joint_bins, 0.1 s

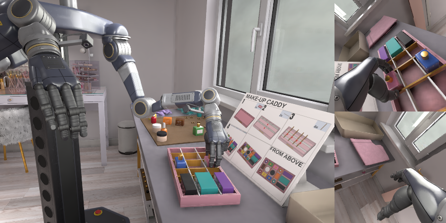R joints 81 69 -65 127 54 -100 48, 401 -331 1013, 0 0 -100, 94 -34 0, 96, tips 15 -12 123, 21 106 124, 4 106 125, -13 107 122, -28 104 102. L joints -6 38 11 62 25 -82 -61, 587 109 791, -2 0 -100, -54 84 1, 54, tips 15 -13 124, 24 -81 125, 6 -81 126, -10 -43 56, -22 -41 51. Torso joints 558. Base. Camera 762 -610 1143, -43 87 -24, 89 45 2

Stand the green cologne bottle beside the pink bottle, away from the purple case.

128 128 128 128 128 128 128 255 128 128 128 128 128 128 128 128 128 128 128 128 128 128 128 128 128 128 128 128 128 128 148 128 128 128 128 128 128 128 128 128 128 129 130 128 129 130 128 128 128 128
